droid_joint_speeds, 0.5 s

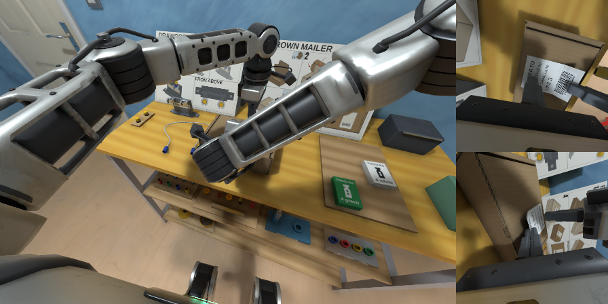R joints 111 -9 -120 108 -128 91 44, 452 42 101, 86 -14 -50, 49 -8 87, 0. L joints 94 8 -90 60 94 -93 -47, 541 32 108, 0 0 -100, -99 15 0, 0. Torso joints 347. Base. Head 12 47. Camera 118 17 400, 67 14 -73, 21 -98 0

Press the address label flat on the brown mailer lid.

[0.00, 0.00, 0.00, 0.00, 0.00, 0.00, 0.00, 0.85, -0.07, -0.02, -0.02, -0.01, -0.05, 0.06, -0.02, 1.00, 0.000, 0.000, 0.000, 0.000, 0.00, 0.00]
